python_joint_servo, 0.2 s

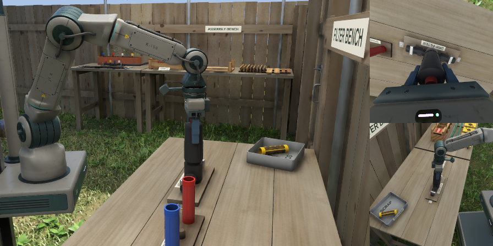R joints 53 29 48 92 -23 69 2, 548 -168 163, 1 0 -100, 5 100 0, 55. Torso joints 426. Camera 381 -1138 479, 14 95 -27, 99 -14 0
arm.servo_j([0.931, 0.507, 0.839, 1.601, -0.397, 1.203, 0.033])
arm.gripper.move(0.055)
torso.move(0.426)

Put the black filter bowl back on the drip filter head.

arm.servo_j([0.862, 0.475, 0.721, 1.606, -0.317, 1.182, 0.458])
arm.gripper.move(0.045)
